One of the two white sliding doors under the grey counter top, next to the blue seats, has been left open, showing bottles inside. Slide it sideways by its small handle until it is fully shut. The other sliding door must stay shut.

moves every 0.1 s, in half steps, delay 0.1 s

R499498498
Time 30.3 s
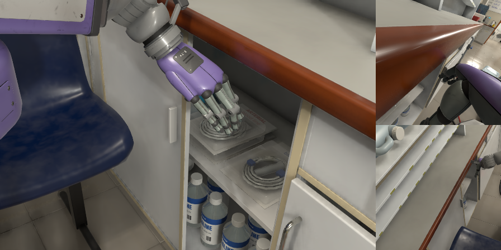C535 R514597400524594525572500430093t515490622i521603619m504605623r487605619l472601598e468542383

R491500505501502497500t500504500i500497501m500496500r500496500l500498501
R477500516502504495500t500507500i500494502m500493500r500493500l500495503
R457502529503508492500t500510500i500491503m500490500r500490500l500493504
R437506544502510487500t500510500i500490503m500489500r500490500l500494503
R423506556506512486500t500511500i500489502m500489500r500489500l501493503
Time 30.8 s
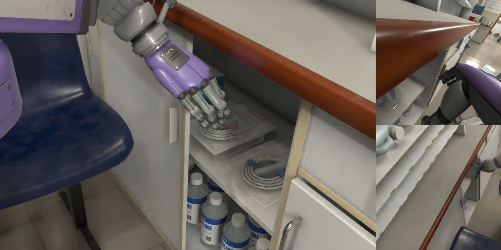C535 R508597404529593525569498428083t515499622i521596621m504597623r488597620l472596602e463543387

R413504568510514486500t500511500i500489501m500489500r500489500l501492503
R417498579513518486500t500510500i500489501m500489500r500489500l501491503
R426494593516520487500t500507500i500490500m500489500r500489500l500490503
R442492596515520490500t500506500i500489500m500489500r500489500l500490502
R454494589512520494500t500505500i500491500m500489500r500489500l500490502
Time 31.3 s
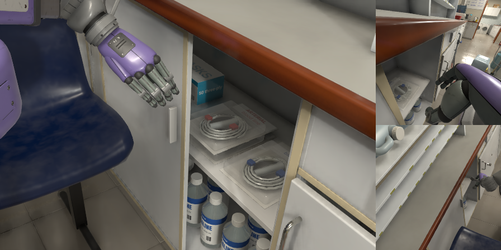C535 R489597423544585528558497418051t515513622i521579623m504579623r488579620l472583606e445548404

R467494571509516495500t500506500i500491500m500489500r500489500l500490501
R477494555507512496500t500507500m500495500r500494500l500491501
R487496532t500508500i500494500m500495500r500495500l500493500
R496498513t500508500
Rt500505500
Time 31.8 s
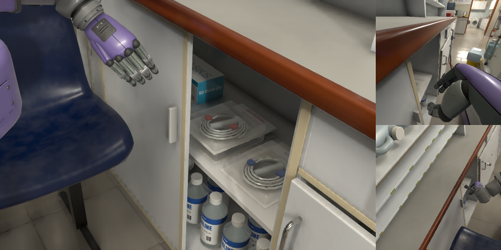C535 R483596438550582527548499413029t515523622i521567623m504567623r488567620l472569608e438549422

Rt500505500
Rt500505498i500497499m500498499
Rt500503500i500499500m500500499
Rt500501500m500501500
R501498497i500501500m500501500
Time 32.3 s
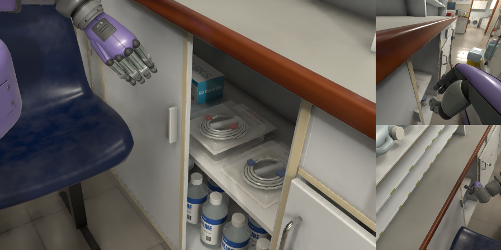C535 R483596438550582528549500413020t515530622i521564623m504565622r488566620l472568608e438549422

R503498496i500501500
hold
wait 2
R499502498
R499514498e499516503
R501530497e499532503
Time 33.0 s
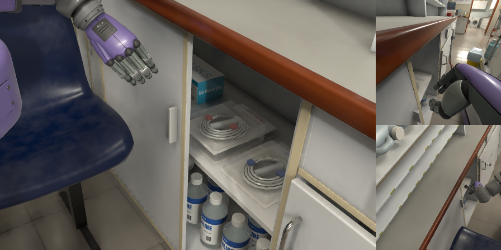C535 R483596437550582528549500413021t515529622i521566623m504566622r488566620l472568608e438549422

R502546499e502548504
R502556499502502499500e502558504
R501548497e500550504
R501544497e499548503
R501544497e501546502
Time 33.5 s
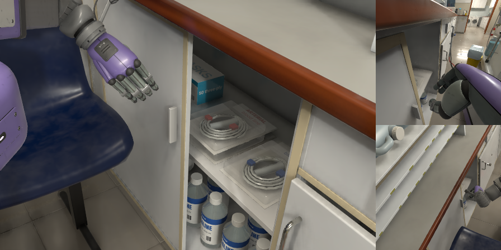C535 R483607437551582528548500412021t515529622i521566623m504566622r488566620l472568608e438560422

R500538500e500542504
R499540498e499544503
R499544498e499548503
R501548497e501550502
R502542499e502544504
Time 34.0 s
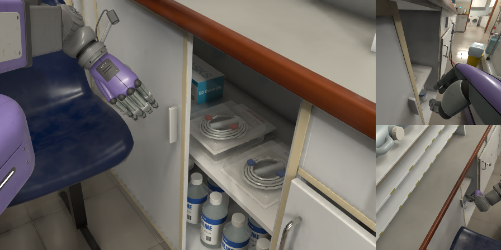C535 R483617437551582528548500412021t515529622i521566623m504566622r488566620l472568608e438571422

R502530499e504534503
R502514499
hold
hold
hold
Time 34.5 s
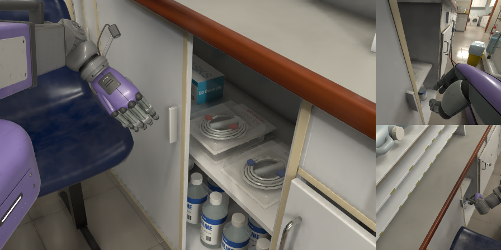C535 R483624437551582528548500412021t515529622i521566623m504566622r488566620l472568608e438577422

hold
R508506507
R520512517
R532520526498500501500
R536522531
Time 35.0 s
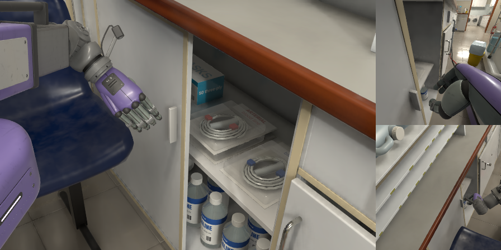C535 R485626440551582528548500412021t515529622i521566623m504566622r488566620l472568608e440579424

R536524531
R534522525
R527518517
R520512512t500502500i500498500r500497500l500498500
R513506507t500505500i500495499m500496500r500494500l500495500
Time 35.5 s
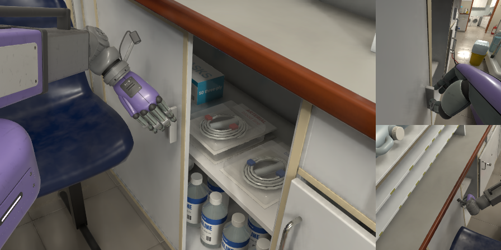C535 R493632446550582527548499412021t515529622i521566623m504566622r488566620l472568608e447584432

R509502504t500505500i500494499r500494500
Rt500505500r500494500l500496500
R502500499t500504500m500496501r500494500l500497500
Rt500504500r500494500l500497500
Rt500504500m500496500r500494500l500497500
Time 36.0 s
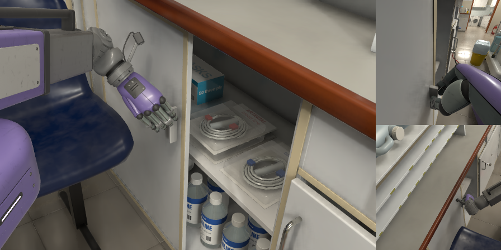C535 R495632447550582527548499412009t515536622i521560622m504560623r488556620l472561608e449585433

Rt500505500m500494500l500497500
R501498497t500503500m500494500l500497500
R506498490t500500499m500499500l500496500
R514498479l500496499
R524500463t501510496i500501500m500496498r500502500l501498500
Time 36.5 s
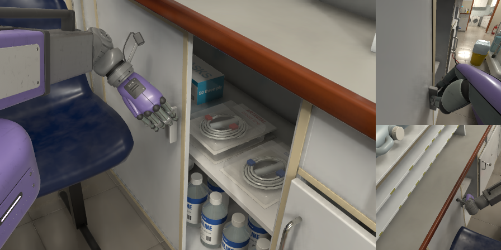C535 R495632446550582527548500412007t515535623i521559622m504556624r488551620l472556607e449585432

R533500447t503529488i499493498m500491496
R544500432500500500500t506547477i499484495m501487495
R552500419t507548472i499483494m501489495
R557500410t507541474m501490495
R561500405i499485494m501489494r500499500l500499500
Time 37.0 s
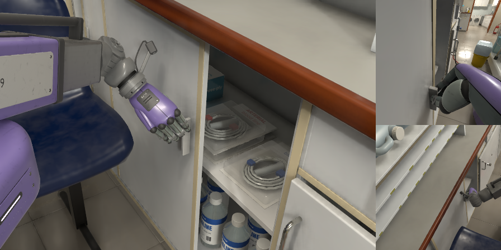C535 R504632433550582528549500413000t515538623i520555621m504551622r488553620l473555607e455584420

R562500402
R564500401
R562500402
R562500402
R559500406
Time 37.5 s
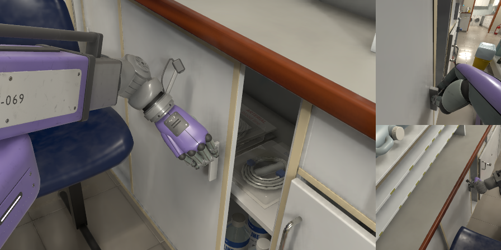C535 R518632411550582528549500413000t514538622i518555621m502551622r487552620l473554607e466583400

R557500410
R551500420
R545500427
R537500442
R530500453
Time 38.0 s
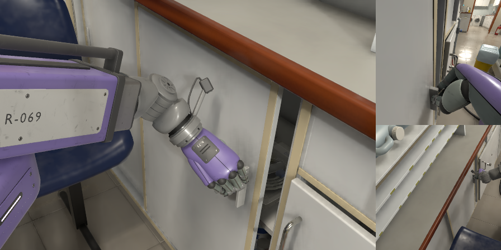C535 R530632392550582528549500413000t514539622i518555621m502551622r487552620l473554607e475582383

R524500463t507540475m503488493
R518500470
R517500476
R517500480
R517498485
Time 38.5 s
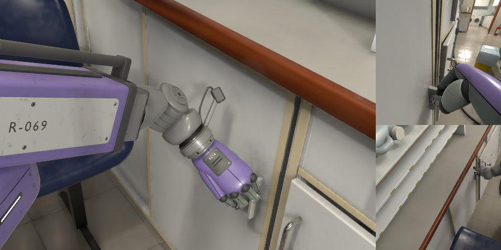C535 R534632385550582528549500413000t516538623i518555621m506551622r488552620l473554607e479582376

R515498485
R514498488
R514498488
Rt506542473m499491496
hold
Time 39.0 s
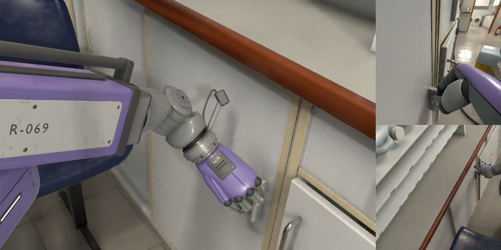C535 R535632383550582528549500413000t516537623i518554620m506549621r488552620l473554607e480582374

hold
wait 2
R507502492t503524490i501493498m502496498
Rt500501500i500501500m500501500
R506500495t500499500r500501500l500501500
R504502498
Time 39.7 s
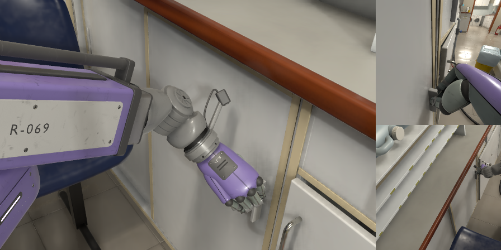C535 R536632382550582528549500413003t513533624i518553620m503548621r488552620l473554607e480582374

R501502502t501503499i500502501m499502501r500502500l500502500
R499502503t501503498m499502500r500502500l500502500
R495500498497500504500t501499498i499505501m499506500r500507501l500505500
R488502495496500509500t501496498i500512501m499515501r500508500l500508501
R479504491494502514500t501493498i502515501m501516501r500510500l499510500
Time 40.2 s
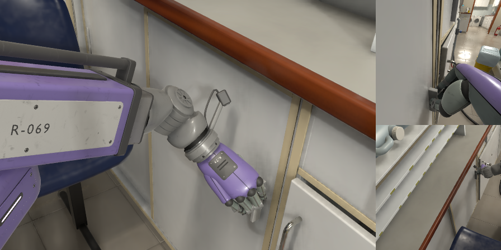C535 R535632382549583527549500413009t514531622i517557621m502553621r487558620l473558607e480582374

R466506491491502518500t501492500i502515501m501512501r500510500l500511500
R444508497487500523500t501492500i503514500m502511500r500511499l500513499
R426510505485500528500t500491500i502513500m502511500r500509499l500512499
R414510513485500528500t500494500r500509499l500509499
R413510518489500526500i501503500
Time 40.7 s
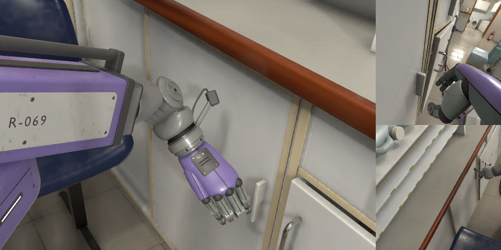C535 R524635381536591519548500412039t515521622i520578623m503573622r487572620l472575608e476580376

R420508519491498521500
R432506517491498518500i500498500
R450504512493500513500i500497500
R465502507496500509500i500497500
R481502503498500505500i500497500
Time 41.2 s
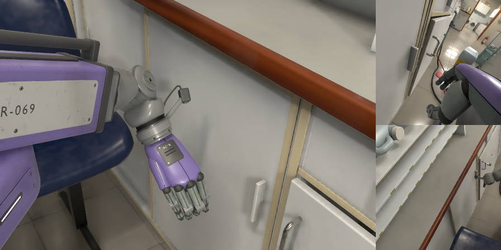C535 R505637386520597511548500412046t515517622i521580623m504577622r487578619l472579607e467579382

R493500499
Ri500499500
hold
hold
hold
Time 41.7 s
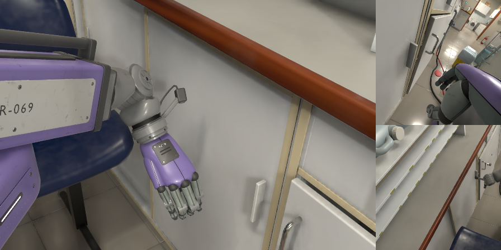C535 R503637386518598510548500412045t515517622i521577623m504577622r487578619l472579607e466579383

hold
hold
hold
hold
hold
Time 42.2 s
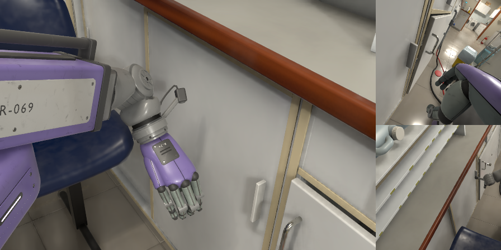C535 R503637386518598510548500412045t515517622i521577623m504577622r487578619l472579607e466579383

done
